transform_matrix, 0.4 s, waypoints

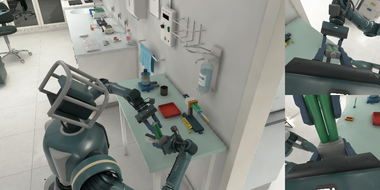R 437 -6 98, -28 86 -43, 94 33 5, 58. L 429 5 182, 28 -67 -69, -94 -34 -6, 42. Base. Camera -26 -764 1000, 37 74 -56, 89 -46 -3
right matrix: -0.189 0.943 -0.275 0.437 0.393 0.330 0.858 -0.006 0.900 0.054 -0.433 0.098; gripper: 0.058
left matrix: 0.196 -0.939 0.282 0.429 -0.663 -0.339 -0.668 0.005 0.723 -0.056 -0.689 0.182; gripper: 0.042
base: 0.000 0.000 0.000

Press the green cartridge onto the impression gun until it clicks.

right matrix: -0.195 0.940 -0.278 0.437 0.380 0.334 0.862 -0.006 0.904 0.063 -0.423 0.098; gripper: 0.048
left matrix: 0.198 -0.936 0.292 0.427 -0.669 -0.347 -0.658 0.007 0.717 -0.065 -0.694 0.185; gripper: 0.032
